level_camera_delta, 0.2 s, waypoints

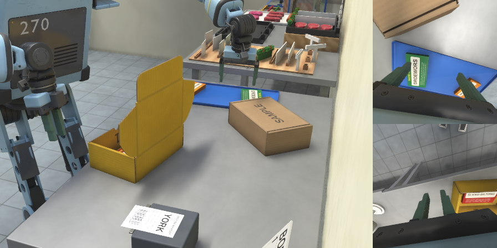R -330 528 1010, 18 98 -11, 36 4 93, 26. L 198 542 1488, 0 99 13, -98 -2 19, 109. Base. Camera 659, 1 44 90, 100 -2 0

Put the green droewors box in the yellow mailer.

R500500500 L554500533502493499500 B500500500
